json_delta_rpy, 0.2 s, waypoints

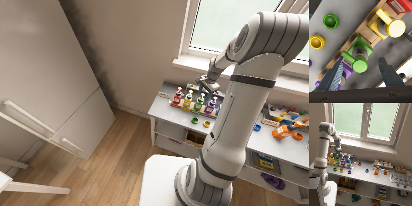R 559 -91 163, -1 1 -100, 86 51 0, 64. Base. Camera -2 159 750, 61 7 -79, 12 -99 0

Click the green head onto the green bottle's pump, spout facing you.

{"arm": {"position": {"x": -0.1, "y": 0.0, "z": -0.1}, "grip": 0.64}, "base": {"forward": -0.9, "left": 0.0, "turn_left": 0.0}}
